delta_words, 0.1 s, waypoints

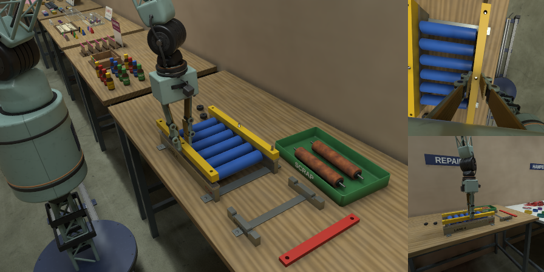R -127 602 930, 0 100 0, -87 0 -49, 23. Base. Camera 715, -5 54 84, 100 10 0

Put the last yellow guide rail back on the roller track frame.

R down 21 tipaway 1 close 23 B500500500
